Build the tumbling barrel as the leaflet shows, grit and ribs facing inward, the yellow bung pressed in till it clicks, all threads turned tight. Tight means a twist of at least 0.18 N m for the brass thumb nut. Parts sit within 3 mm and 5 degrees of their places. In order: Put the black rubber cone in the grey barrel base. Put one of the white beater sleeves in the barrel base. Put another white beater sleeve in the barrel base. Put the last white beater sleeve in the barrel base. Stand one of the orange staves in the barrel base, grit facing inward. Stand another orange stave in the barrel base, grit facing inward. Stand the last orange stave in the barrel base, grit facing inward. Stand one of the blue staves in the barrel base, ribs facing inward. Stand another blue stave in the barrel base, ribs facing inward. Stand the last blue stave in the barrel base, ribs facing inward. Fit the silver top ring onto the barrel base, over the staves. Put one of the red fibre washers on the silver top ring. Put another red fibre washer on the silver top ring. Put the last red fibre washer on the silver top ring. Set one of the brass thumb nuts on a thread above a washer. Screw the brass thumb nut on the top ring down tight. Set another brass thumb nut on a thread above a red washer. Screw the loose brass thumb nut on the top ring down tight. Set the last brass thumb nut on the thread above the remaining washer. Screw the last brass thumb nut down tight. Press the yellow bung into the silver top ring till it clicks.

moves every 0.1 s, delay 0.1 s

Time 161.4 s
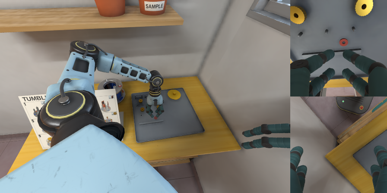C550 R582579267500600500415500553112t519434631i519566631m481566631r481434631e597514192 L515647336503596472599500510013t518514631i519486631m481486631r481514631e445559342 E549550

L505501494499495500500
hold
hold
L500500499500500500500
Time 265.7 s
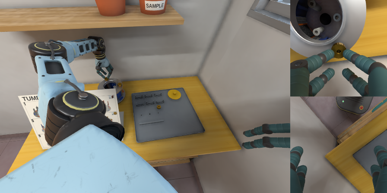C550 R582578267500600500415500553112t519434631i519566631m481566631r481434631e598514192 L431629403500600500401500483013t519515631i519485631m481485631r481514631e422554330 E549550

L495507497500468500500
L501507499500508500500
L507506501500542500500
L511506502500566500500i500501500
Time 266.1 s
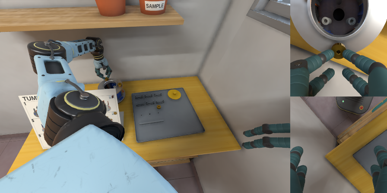C550 R582578267500600500415500553112t519434631i519566631m481566631r481434631e597514193 L430630404500600500411500454013t519514631i519485631m481485631r481514631e422554331 E549550

L513506501501578500500
L513505498501583500500t499501501
L513505495501584500500
L512505492501585500500t499502501
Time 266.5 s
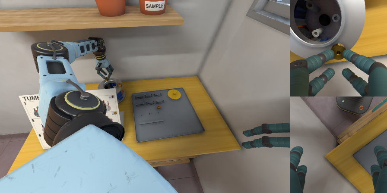C550 R582578267500600500415500553112t519434631i519566631m481566631r481434631e597514193 L433630404500600500404500529013t519514631i519485631m481485631r481514631e423554331 E549550

Re500500499 L510506490500585500500e494500495
L508506488500585499500i500501501
L506505487500585499500
L503505486500585499500
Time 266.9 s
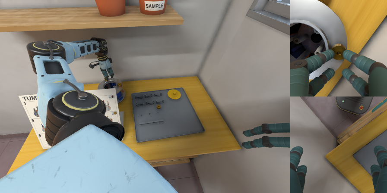C550 R582578267500600500415500553112t519434631i519566631m481566631r481434631e597514193 L436630401499600500461500592013t518514631i519486631m481485631r481514631e420553329 E549550

L500506486499585499500
L497506487499584499500
L494506488499584499500t500501502
L492506489499585499500
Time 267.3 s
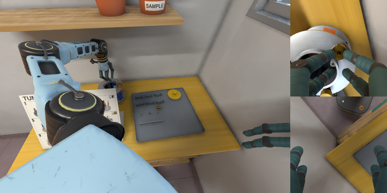C550 R582578267500600500415500553112t519434631i519566631m481566631r481434631e597514194 L436630398499600500545500589013t518515631i519486631m481485631r481514631e418551327 E549550

L490506491499585499500
L488506493499585500500t500502501
L487506496498585500500e497502498
L486506499498585500500e499504499
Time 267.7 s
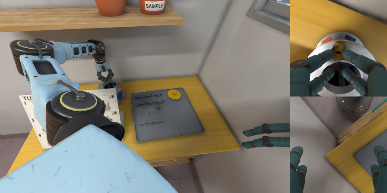C550 R582578267500600500415500553112t519434631i519566631m481566631r481434631e597514194 L433630395500600501597500523012t519514631i519485632m481485631r481514631e416550325 E549550

L486506502498585500500e501506501
L488506505498585500500
L490505506499581500500
L493502506499560501500
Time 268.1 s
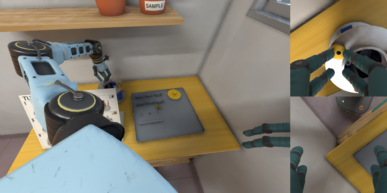C550 R582578267500600500415500553112t519434631i519566631m481566631r481434631e597514194 L429630396500600501580500440013t519514631i519485631m481485631r481514631e416551325 E549550

L496498503499533501500t500503501i500500499
L500497498499493501500
L504497493499460500500
L508498491500436500500
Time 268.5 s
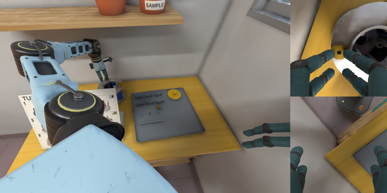C550 R582578267500600500415500553112t519434631i519566631m481566631r481434631e597513192 L428629397500600500559500419014t519516632i519486631m481485631r481514631e416550324 E549550

L511498491500425500500
L513499493500420500500t501500500
L513499496500418500500t500498499e500502501
L513499499500417500500
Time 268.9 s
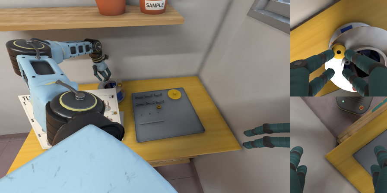C550 R582578267500600500415500553112t519434631i519566631m481566631r481434631e597513192 L431629395500600500598500482015t519517632i519486631m481485631r481514631e415549324 E549550

L513499502500417500500
L511499505500418500500
L510499507500418500500
L508499509500418500500
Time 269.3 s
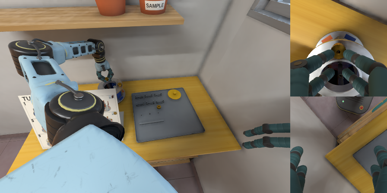C550 R582578267500600500415500553112t519434631i519566631m481566631r481434631e598513192 L435629395500600500577500564013t519515631i519486631m481485631r481514631e417551325 E549550

L506499511500417500500
L503500511500417500500
L500499512500417500500
L497499511500417500500
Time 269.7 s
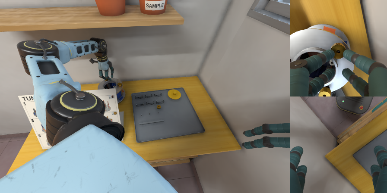C550 R582578267500600500415500553112t519434631i519566631m481566631r481434631e597513192 L437629399501600500501500600013t519515631i519486631m481485631r481514631e420552328 E549550

L494499510500418500500
L492499509500418501500
L490499507500418501500
L488499505500417501500
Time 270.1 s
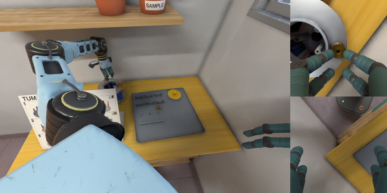C550 R582578267500600500415500553112t519434631i519566631m481566631r481434631e597513192 L435629403500600500425500566013t519515631i519486631m481485631r481514631e422554330 E549550

L487499502500417500500
L487499499501417500500
L487499496501422500500
L491499496500442500500
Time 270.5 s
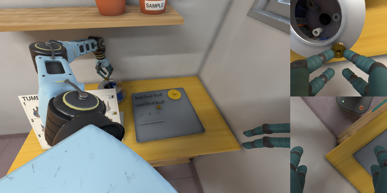C550 R582578267500600500415500553112t519434631i519566631m481566631r481434631e597513192 L431629404500600500401500485013t519515631i519486631m481485631r481514631e422554330 E549550

L495499496500465500500
hold
hold
hold
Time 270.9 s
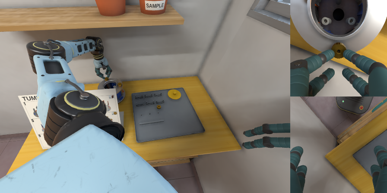C550 R582578267500600500415500553112t519434631i519566631m481566631r481434631e598513192 L430629403500600500415500448013t519515631i519486631m481485631r481514631e422553329 E549550

hold
hold
L499503498
L500507499500504500500
L503507500500524500500
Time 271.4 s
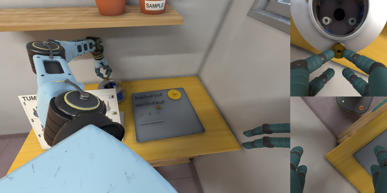C550 R582578267500600500415500553112t519434631i519566631m481566631r481434631e597513192 L430630403500600500415500447013t519515631i519486630m481485631r481514631e422553330 E549550

L507505501500547500500i500500501
L510505501500566500500
L512505500500576500500
L512505497500580500500
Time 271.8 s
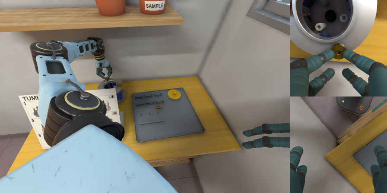C550 R582578267500600500415500553112t519434631i519566631m481566631r481434631e597514193 L432630404501600500400501499013t519515631i519486630m481485631r481514631e423554331 E549550

L512505494501581500500
L510505492501581500500
L509505490501582500500i500499502
L506505488500582500500
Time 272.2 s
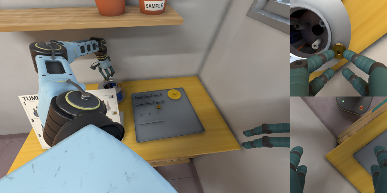C550 R582578267500600500415500553112t519434631i519566631m481566631r481434631e597514193 L435630403500600500433500574013t519515631i519486631m481485631r481514631e422553331 E549550

L504505487500582500500
L501505486500582500500
L499504487500578499500t500499501
L497501490500559499500
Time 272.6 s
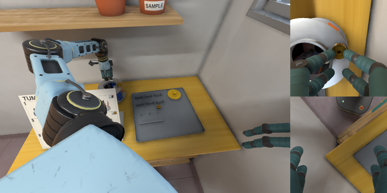C550 R582578267500600500415500553112t519434631i519566631m481566631r481434631e597514193 L436630399500600500511500599013t519515631i519486631m481485631r481514631e419551329 E549550

L497498494i500498501
L499497497t499499500
hold
hold
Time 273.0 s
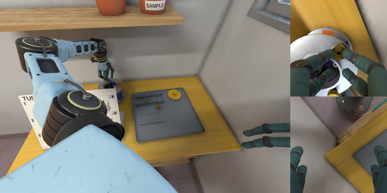C550 R582578267500600500415500553112t519434631i519566631m481566631r481434631e598513192 L436630397500600500540500592013t518514631i519485632m481485631r481514631e419549327 E549550

L501498497500501500500t500501500
hold
Li500501499
Lt500505500i500496499m500495500r500505500
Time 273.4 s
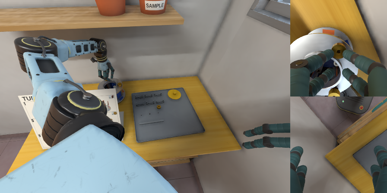C550 R582578267500600500415500553112t519434631i519566631m481566631r481434631e597513192 L436629397500600500541500591014t518514631i519485632m481485631r481514631e418549327 E549550

Lt500507500i500494499m500494500r500507500
hold
Lm500497500
hold
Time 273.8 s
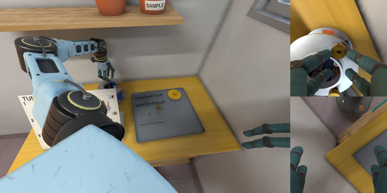C550 R582578267500600500415500553112t519434631i519566631m481566631r481434631e597513192 L436629397500600500541500591026t518521631i519479631m481479631r481521631e418549327 E549550

hold
L499499499500500499500
L499499499498500494500
L498500499495500488500
L498500499492500483500
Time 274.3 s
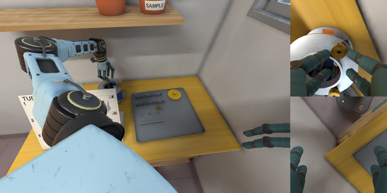C550 R582578267500600500415500553112t519434631i519566631m481566631r481434631e597513192 L436629397505600498541500591026t518521631i519479631m481479631r481521631e419550327 E549550

L497501499492500481500
L498503500494500484500
L499505500
L499504499498500495500
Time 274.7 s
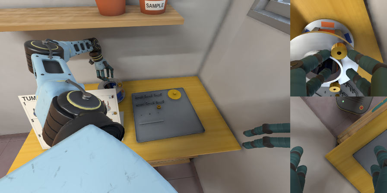C550 R582578267500600500415500553112t519434631i519566631m481566631r481434631e598513192 L436630397522597491541500591026t518521631i519479631m481479631r481521631e421553329 E549550

hold
hold
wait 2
Lt500494500i500505500m500505500r500495500
Li500510500
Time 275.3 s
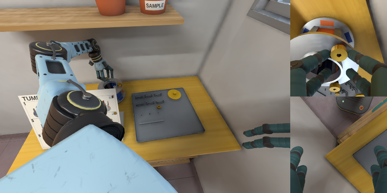C550 R582578267500600500415500553112t519434631i519566631m481566631r481434631e597513192 L436631397523597490541500591026t518521631i519479631m481479631r481521631e422554330 E549550

Lt500499500i500504500m500505500r500495500
Lt500500499i500499500m500505500r500495500
Lt500497499i500502499m500503500r500497500
Lt500486495i500518493m500515493r500485493
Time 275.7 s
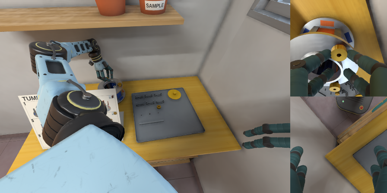C550 R582578267500600500415500553112t519434631i519566631m481566631r481434631e598513192 L436631397523597490541500591023t518520632i519481632m481485631r481515631e422554330 E549550

Lt500476490i500533483m500528484r500472484
Lt500470484i500542473m500535475r500465475
L500499498500501500500m500527480r500473480
L500499497500508500500
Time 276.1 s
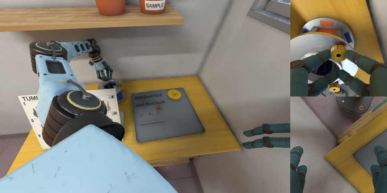C550 R582578267500600500415500553112t519434631i519566631m481566631r481434631e597513192 L436631397523597490541500591018t518517631i519483631m481495627r481505627e422554330 E549550

L499499496500515500500
L499499496500521500500t500472485
L498499495500524500500
L498499495501526500500
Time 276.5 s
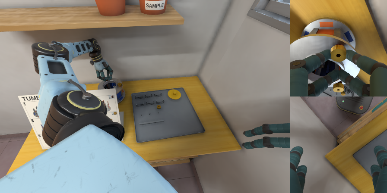C550 R582578267500600500415500553112t519434631i519566631m481566631r481434631e597513192 L436631397521597486554500584018t519517630i519483631m481495627r481505627e424555331 E549550

L498499495501527499500
L497498496500527499500
L497498496500527500500
L497499496500527500500
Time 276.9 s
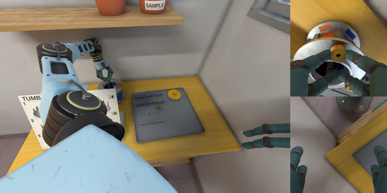C550 R582578267500600500415500553112t519434631i519566631m481566631r481434631e597513192 L435631396517597481575500566018t519517630i519483631m481495627r481505627e426557332 E549550

L497499496500527500500
L497499496500527500500
L496499496500527500500
L496498497500527500500
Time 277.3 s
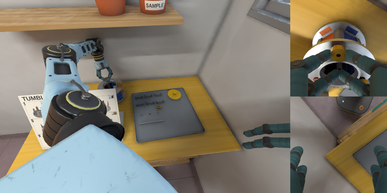C550 R582578267500600500415500553112t519434631i519566631m481566631r481434631e597513192 L434631395511597477590500543018t519517630i519483631m481495627r481505627e428559333 E549550

L496499497501527500500
L496499497501527500500
L500499498500500500500
hold
